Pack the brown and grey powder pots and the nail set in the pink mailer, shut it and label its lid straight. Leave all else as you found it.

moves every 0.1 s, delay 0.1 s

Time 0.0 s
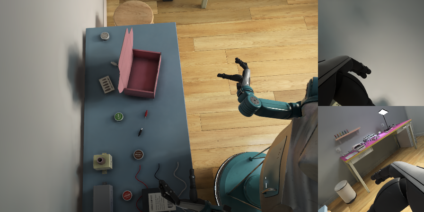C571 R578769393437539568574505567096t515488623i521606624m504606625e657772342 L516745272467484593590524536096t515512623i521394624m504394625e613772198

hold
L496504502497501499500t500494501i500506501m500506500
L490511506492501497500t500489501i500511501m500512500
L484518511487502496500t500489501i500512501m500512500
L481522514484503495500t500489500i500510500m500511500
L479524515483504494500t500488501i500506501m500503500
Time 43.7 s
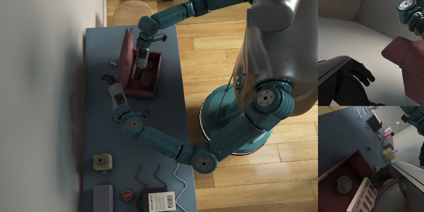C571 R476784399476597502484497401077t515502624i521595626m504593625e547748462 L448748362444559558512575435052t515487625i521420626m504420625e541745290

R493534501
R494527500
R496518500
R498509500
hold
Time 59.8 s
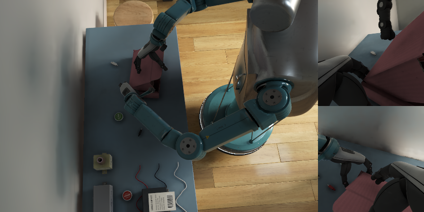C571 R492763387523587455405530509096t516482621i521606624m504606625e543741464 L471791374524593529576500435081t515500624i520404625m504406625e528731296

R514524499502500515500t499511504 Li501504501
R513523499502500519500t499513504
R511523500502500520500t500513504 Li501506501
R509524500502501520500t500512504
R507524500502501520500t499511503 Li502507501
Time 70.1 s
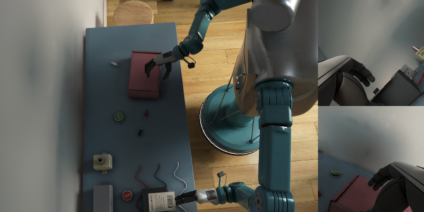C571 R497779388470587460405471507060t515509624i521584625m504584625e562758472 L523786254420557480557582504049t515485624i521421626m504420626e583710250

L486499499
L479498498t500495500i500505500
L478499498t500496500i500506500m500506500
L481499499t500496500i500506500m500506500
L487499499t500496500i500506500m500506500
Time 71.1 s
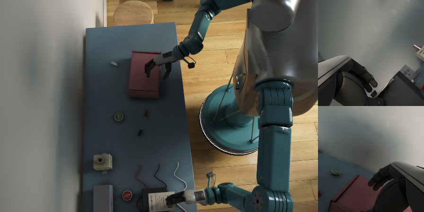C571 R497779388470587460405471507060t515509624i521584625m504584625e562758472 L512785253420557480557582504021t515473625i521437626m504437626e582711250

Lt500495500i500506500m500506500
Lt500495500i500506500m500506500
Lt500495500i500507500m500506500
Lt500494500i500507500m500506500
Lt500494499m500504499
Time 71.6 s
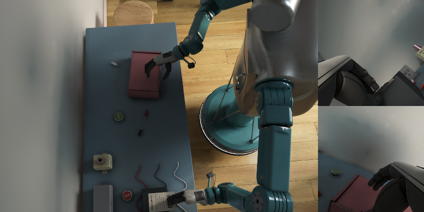C571 R497779388470587460405471507060t515509624i521584625m504584625e562758472 L512785253420557480557582504005t515466625i521446626m504446626e582711250

Lt500494500
Lt500498499i500504499m500502499
Lt500495498i500506498m500503499
Lt501491497i499509497m500504499
Lt501489496i499509496m500504498
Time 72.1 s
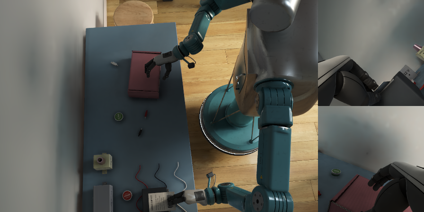C571 R497779388470587460405471507060t515509624i521584625m504584625e562758472 L512785253420557480557582504000t515463624i521449626m504450625e582711250

hold
hold
R492496513498496498500t500506500i500495500m500495500 L500493500
R483492526496491495500 L501484500m501502499
R475491538494488493500i500495500 L501479501
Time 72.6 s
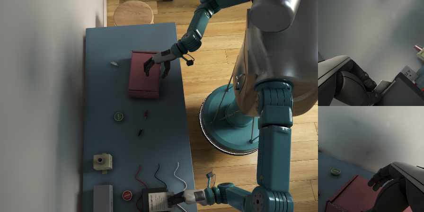C571 R494778391474587458404473504056t515511624i521582625m504582625e562757475 L511783253420557480557582504000t515463624i521452625m504451625e582710250

R472493543493487492500t500504500i500495500m500496500 L501479501i500505498
R470494544493487491500t500504500i500495500m500496500 L500481501
R470495541494489492500i500495500m500496500e488456527 L499483502
R473495534494491493500t500504500i500495500m500496500e487463516 L498488507e502491500
R478495526495493494500t500504500i500495500m500496500e489474507 L496494514i499503499m500504498
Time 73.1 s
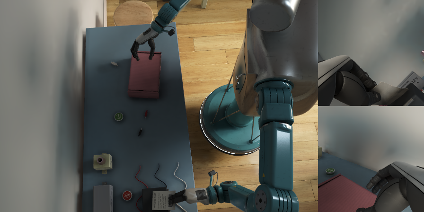C571 R480774412496584445402486485043t516518624i521575625m504576625e558737493 L512773254420557480557582504000t515463624i522453624m504450625e580699250

R487496515t500504500i500495500m500496500e493487501 L496497519500500500500
R495499506t500504500i500495500m500496500 L496498520
Rt499504500i500495500m500496500 L496497520
Rt499504500i500495500m500496500 L496498520500500499500
Rt500505500i500495500m500496500 L496498520t502490497i499506498m500503499
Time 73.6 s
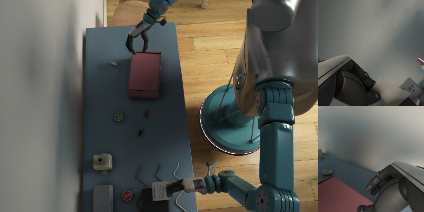C571 R476773418502582442402489481030t515523625i521567625m504570625e555730495 L510771264421557480558582504000t515462624i521451625m504450625e581700250

Rt500505500i500495500m500496500 L496498520501500499500
Rt500505500i500495500m500496500 L496498520
Rt500505500i500495500m500496500 L496498520
Rt500505500i500495500m500496500 L496497520
Rt500505500i500496500m500496500 L496497521
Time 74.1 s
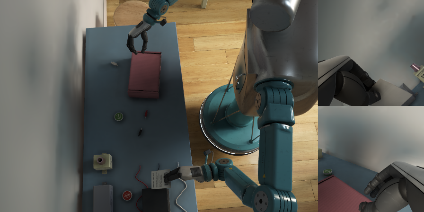C571 R476773418502582442402489481017t515530625i521560625m504564625e555730495 L507770275421558480559581505000t515462624i521451625m504450625e581703250

Rt500505500m500496500 L494497527500501499500
Rt500505500m500496500 L493497534
Rm500496500 L491497543501501499500
Rt500502499i500498499m499500500 L489497550
Rt500507497i500495498m500499499 L488496554501501500500
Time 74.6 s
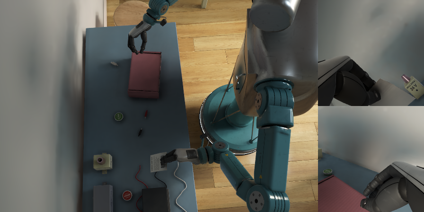C571 R476773418503582442402489481006t515537625i521556625m504558625e555730495 L504769293422560481560580505000t515462624i521451625m504450625e580712251

Rt499500500i501500500m500501500 L488496555501502500500
Rt500504499i500498500m500498500 L489495554501503500500
Rt501509497i500495498m500496499 L489495554501503500500e485546526
Rt502517494i499490496m500494498 L489494554501503499500e482544531
Rt500496502i500503501m500499501 L490494555501503499500e480542536
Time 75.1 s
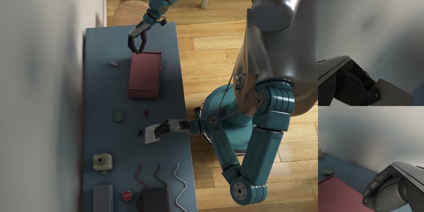C571 R476773418503582442402490481000t515543622i521553624m504556624e555730495 L497766322422560485560580505000t515462624i521451625m504450625e575738261

Rt500494502 L491494554501503500500e480538540
L491494554501503500500e479534543
L491494554501503500500e479529546
L491494555500503500500e480525548
L491495555500503501500e481520549
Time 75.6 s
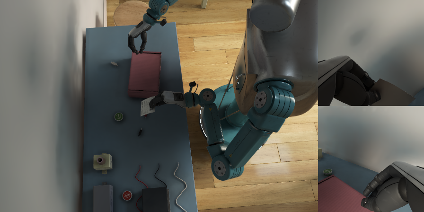C571 R476773418503582442402490481003t515538624i521556625m504556625e555730495 L492763351421561489561579503000t515462624i521451625m504450625e564758283

L492497555501503501500e482516549
L492499555501503500500e484512549
L492500555500504500500e487508549
L492501554500504501500e489504547
L493504552m500504497e491501546
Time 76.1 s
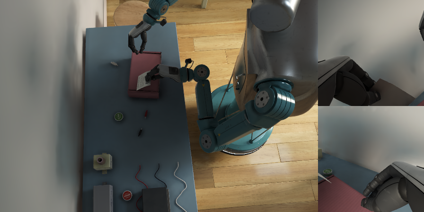C571 R476773418503582442402490481003t515538624i521556625m504556625e555730495 L488762378421560493560580500000t515462624i521451625m504450625e555766310

L494504545501503500500e493499539
L496504535e496498529
L498503520500502500500
hold
hold
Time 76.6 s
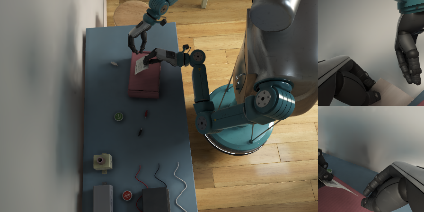C571 R476773418502582442402489481003t515538624i521556625m504556625e555730495 L486763399420560496560580498000t515462624i521451625m503451624e552765328

hold
L499507501499499504500
L499514502497498508500
L499517502497498508500
L500516501498499505500
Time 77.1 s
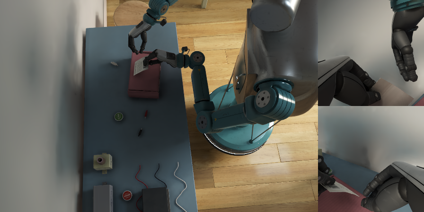C571 R476773418503582442402490481003t515538624i521556625m504556625e555730495 L485767400416553493554584497000t515462624i521451625m503451624e552766329

L503514500499499499500
R500500498 L506512500499500494500
R500502491 L508512500499500491500m501503499
R501504482 L508514499500500490500
R501505478 L506515499500500489500
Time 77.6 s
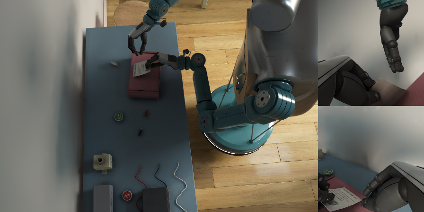C571 R476774415503582442402489481003t515538624i521556625m504556625e555731494 L488774400420559491559580495000t515462624i521451625m504450625e555767330

R501504478 L503515500499500489500
R500506480 L502515500499500490500e500500501
R500508483 L501513500500500492500
R500513489 L500507500
R500516493 L500502500500500498500
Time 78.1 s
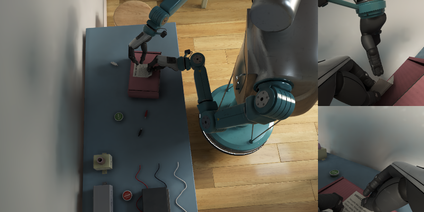C571 R476777405503582442402490481003t515538624i521556625m504556625e552735488 L490782399430571491571570495000t515462624i521451625m504450625e557768330

R500517497
R500516499
R500509500
R501505500
Rm500502501
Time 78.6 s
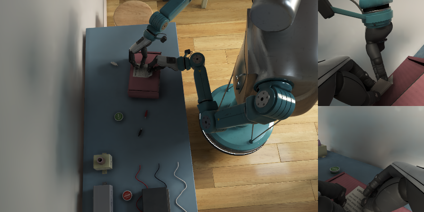C571 R476783403502581442403489481003t515538624i521556625m504555624e552738485 L490782399431572491573569495000t515462624i521451625m504450625e557768330

hold
hold
Rm500503502 Lt501495499i500503499m500502499
Lt501500500i500499500m500501500
Lt500501500m500499500
Rm499504502 Lt500502500i500498500m500498500
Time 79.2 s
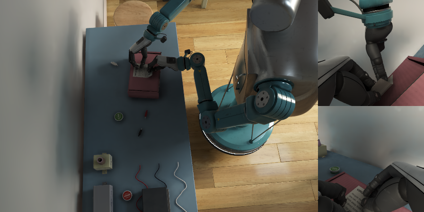C571 R476783404502582442403489481003t515538624i521556625m504555624e552738485 L490782399431572491573569495000t515462624i521451625m504450625e557768330

Lt500502500i500497501m500497500
Rm499504503 Lt500502500i500494501m500496500
Lt500506500i500486500m500491500
Rm500504503 Lt500508500i500486501
Rm500505503 Lt500508500
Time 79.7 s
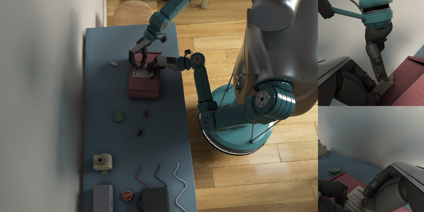C571 R476783403502581442403489481003t515538624i521556625m504555625e552738485 L490782399431572491573569495005t515466624i521447626m504445625e557768330

Lt500506500i500497499
L499500500500500498500t500506500i500501499
R501505500 L498499500499500493500
Rm499506503 L497498500499500488500t499505501
L497498500499500484500
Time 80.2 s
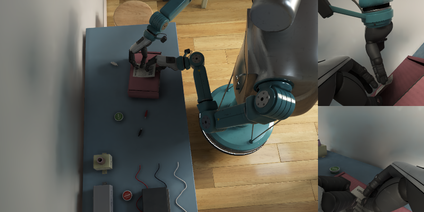C571 R476783404502582442402489481003t515538624i521556625m504555625e552738485 L489782399434575490575566495017t516471623i521439625m504440625e556768331

L498498500499500483500
L498499500499500482500t499502501
Rm499507503 L498499500499500482500t499500501
L498500500499500482500t500496500
L501501500499500483500t500493500e488491509
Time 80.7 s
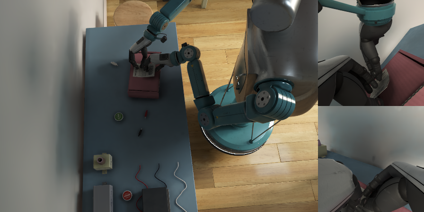C571 R476783404502582442403489481003t515538624i521556625m504555625e552738485 L489782399460591489592539494021t515475625i521439625m504440625e554766335

Rm500507504 L505501500499500484500t500493499e484489505
L509500500499500487500e485491501
L512498500499500493500e489493497
R501505500500499499500 L513497499500500497500e494496495
Rm499508504 L511496498
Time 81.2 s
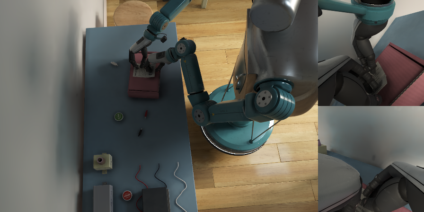C571 R476783404502581442402489481003t515538624i521556625m504555625e552738485 L494782399484598487599516493013t515467624i521439625m504440625e548762337

L507496499
hold
hold
hold
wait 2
Rm500508503
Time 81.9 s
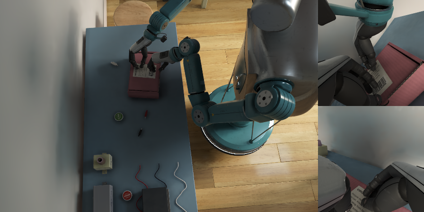C571 R476783404502581442403489480003t515538624i521556625m504556625e552738485 L497781399485598487599515493013t515467624i521439625m504440625e548762336

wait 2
R500499499m500508504 L496494493503498500500t500507500i500494500m500493500
R502493498m499508504 L492487485507495501500t500512500i500488500m500487500
R508491494 L489481477510493501500t500517500i500483500m500483500
R515492491m500496498 L488478474512491501500t500514500m500487500
R520499489m500493497e506504503 L488476472512491500500i500492500
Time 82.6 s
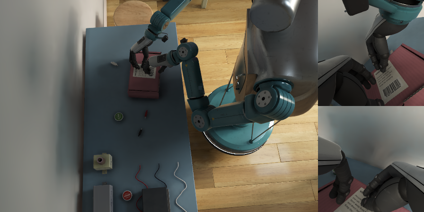C571 R479781402503582442403489480007t515538624i521556625m504564629e552737486 L494775392484599497599516502039t515480624i521426625m504426625e547762332

R519504488 L487476472512491500500m500497500
R512510492 L487477473512491501500
R505512497 L489479475512492501500e498500486
R501509500 L491483479509493501500
R500504500 L493487485506495501500
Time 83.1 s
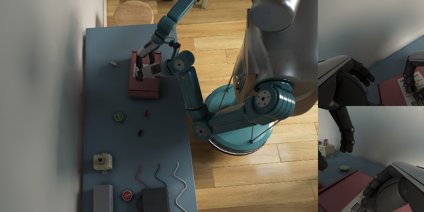C571 R485783398503581442403489480003t515538624i521556625m504556625e555741486 L488762379482597517597514521050t515486624i521421625m504421625e547763324

R501498501 L496493493503497500500
R502493501 L499498498501499500500
R508490500 L500500500
R516492499
R521499499
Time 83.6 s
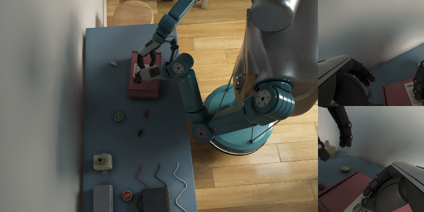C571 R487781398503581442403489480004t515538624i521556625m504557626e555741487 L486760376481596520596513525050t515486624i521421625m504421625e547762322

R520505499
R512510499
R504512499
R501509500
hold
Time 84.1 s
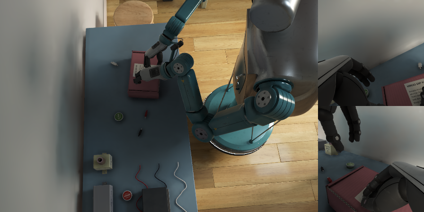C571 R494784398503581442403489480003t515538624i521556625m504556625e560744489 L486760376481596520596514525050t515486624i521421625m504421625e547763322

hold
R500495501t500494500i500506500m500507500 Lt501505500i500495500m500495500
R500487503500502499500t500488500i500512500m501514500 Lt501511500i500489500m500489500
R497480511500506499500t500483500i500517500m501518499e501491508 Lt500516500i500484500m500484500
R497478520500510498500t500481500i500518500m500518500 Lt500518500i500482500m500482500
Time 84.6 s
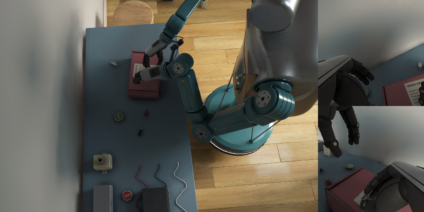C571 R494780399502581442402490482018t515531624i521563625m504565625e560743490 L486760376481596520596513525063t515492624i521414625m504414625e547763322

R495474528499514498500t500481500i500519500m500517500 Lt500517499i500486500m500482500
R495473532499517498500t500481500i500518500m500517500 Li500492499m500488500
R494471533500518498500t500481500i500518500m500517500 Li500495499
R495472532500517498500t500482500i500518500m500518500
R496476527500514498500t500482498i500514499m500517500
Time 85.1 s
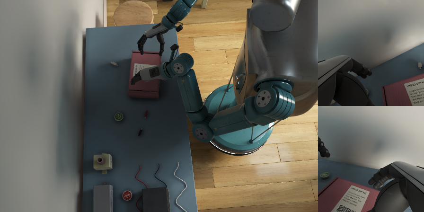C571 R491768413490581442401493507069t515505624i521589626m504589625e564739497 L486760376481596520596513525096t515512623i521399626m504394625e547762322

R497483519500511499500i500509499
R498491510i500506499
R499497503t500498500
R499500500500500500500
hold
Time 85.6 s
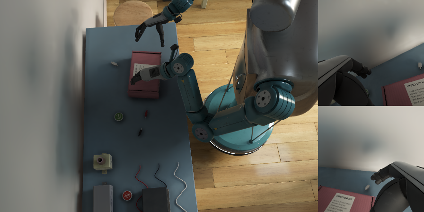C571 R489760421482581444403494523096t515488623i521605625m504606625e566736500 L486760376481596520596513525096t515512623i521396625m504394625e547762322

R500500500
hold
R500500500
hold
L501500500
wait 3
